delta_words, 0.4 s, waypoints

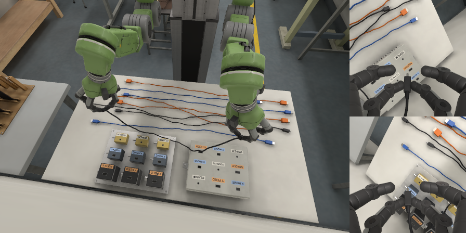R -271 490 309, -35 93 -4, 82 33 48, 36, tips 18 -26 131, 18 26 131, -18 12 145, -18 -12 145. L 209 491 202, 33 94 -11, 67 -31 -68, 36, tips 18 26 130, 18 -26 131, -18 -12 145, -18 11 145. Base. Camera 1580, -2 89 46, 100 3 0

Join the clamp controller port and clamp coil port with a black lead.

R right 95 up 5 near 25 tipnear 12 cw 11 tipright 9 open 1t500500500i500501500m500477488r500523488 L left 61 up 8 near 50 tipnear 9 ccw 9 tipleft 11t500500500i500499500m500522490r500479490 B500500500
